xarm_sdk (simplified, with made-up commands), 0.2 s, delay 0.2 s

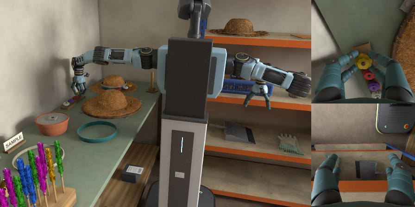R 272 -387 846, 0 0 -100, 0 100 0, 112, tips 19 -66 131, 19 66 131, -19 66 131, -19 -66 131. L 271 767 804, 2 7 -100, -32 -94 -7, 20, tips 19 18 130, 19 -18 130, -19 -18 130, -19 20 131. Base. Camera -1184 -82 1386, 91 19 -37, 22 -98 3
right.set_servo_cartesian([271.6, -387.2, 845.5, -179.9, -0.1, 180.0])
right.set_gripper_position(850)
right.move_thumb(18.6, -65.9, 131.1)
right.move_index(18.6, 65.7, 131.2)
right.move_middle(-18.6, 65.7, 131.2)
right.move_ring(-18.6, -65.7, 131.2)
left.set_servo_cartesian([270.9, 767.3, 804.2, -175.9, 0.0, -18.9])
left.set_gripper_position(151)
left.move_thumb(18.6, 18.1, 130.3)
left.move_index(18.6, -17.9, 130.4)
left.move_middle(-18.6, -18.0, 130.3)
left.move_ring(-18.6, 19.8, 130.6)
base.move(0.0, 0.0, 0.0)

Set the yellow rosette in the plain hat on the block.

right.set_servo_cartesian([271.5, -387.2, 845.5, -179.9, -0.1, 180.0])
right.move_thumb(18.6, -65.8, 131.2)
left.set_servo_cartesian([270.4, 766.6, 825.6, -175.9, 0.1, -18.9])
left.set_gripper_position(31)
left.move_thumb(18.6, 16.3, 130.3)
left.move_index(18.6, -14.7, 129.4)
left.move_middle(-18.6, -14.7, 129.4)
left.move_ring(-18.6, 18.0, 129.7)
base.move(-0.2, 0.0, 0.0)
